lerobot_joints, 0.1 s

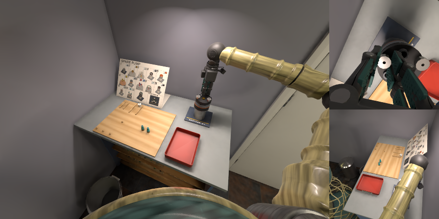R joints 104 66 83 104 -83 -94 150, 706 -415 1077, -1 0 -100, -93 37 1, 22. Torso joints 668. Base. Head -13 43. Camera 132 -20 1522, 71 -16 -68, -23 -97 0
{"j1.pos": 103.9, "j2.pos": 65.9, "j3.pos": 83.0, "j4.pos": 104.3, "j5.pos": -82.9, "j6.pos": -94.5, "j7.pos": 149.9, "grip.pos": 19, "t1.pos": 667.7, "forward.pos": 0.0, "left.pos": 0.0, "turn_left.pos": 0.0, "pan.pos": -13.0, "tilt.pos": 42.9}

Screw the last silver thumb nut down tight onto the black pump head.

{"j1.pos": 104.5, "j2.pos": 65.9, "j3.pos": 82.3, "j4.pos": 104.2, "j5.pos": -82.7, "j6.pos": -94.2, "j7.pos": 157.3, "grip.pos": 33, "t1.pos": 667.7, "forward.pos": 0.0, "left.pos": 0.0, "turn_left.pos": 0.0, "pan.pos": -13.0, "tilt.pos": 42.9}
